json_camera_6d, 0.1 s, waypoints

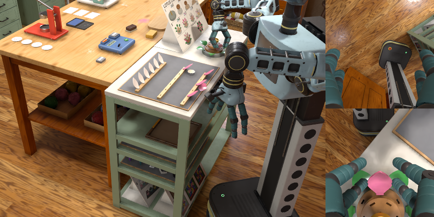R 321 -350 2149, 8 98 17, -97 12 -21, 37, tips 19 -27 131, 19 27 131, -19 27 131, -19 -27 131. L 198 36 1198, -3 81 59, -48 -53 70, 112, tips 19 66 131, 19 -66 131, -19 -66 131, -19 66 131. Base. Camera 1918, 3 -81 -59
{"right": {"position": [0.321, -0.350, 2.149], "rotation": [0.229, 0.149, -0.962, -0.970, 0.120, -0.212], "gripper": 0.037, "thumb": [0.019, -0.027, 0.131], "index": [0.019, 0.027, 0.131], "middle": [-0.019, 0.027, 0.131], "ring": [-0.019, -0.027, 0.131]}, "left": {"position": [0.198, 0.036, 1.198], "rotation": [-0.879, 0.260, -0.399, -0.475, -0.532, 0.701], "gripper": 0.112, "thumb": [0.019, 0.066, 0.131], "index": [0.019, -0.066, 0.131], "middle": [-0.019, -0.066, 0.131], "ring": [-0.019, 0.066, 0.131]}, "base": [0.000, 0.000, 0.000]}

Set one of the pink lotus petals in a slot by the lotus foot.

{"right": {"position": [0.320, -0.344, 2.158], "rotation": [0.225, 0.146, -0.963, -0.971, 0.111, -0.210], "gripper": 0.037, "thumb": [0.019, -0.027, 0.131], "index": [0.019, 0.026, 0.131], "middle": [-0.019, 0.023, 0.130], "ring": [-0.019, -0.022, 0.130]}, "left": {"position": [0.197, 0.036, 1.198], "rotation": [-0.882, 0.259, -0.394, -0.471, -0.532, 0.704], "gripper": 0.112, "thumb": [0.019, 0.066, 0.131], "index": [0.019, -0.066, 0.131], "middle": [-0.019, -0.066, 0.131], "ring": [-0.019, 0.066, 0.131]}, "base": [0.000, 0.000, 0.001]}
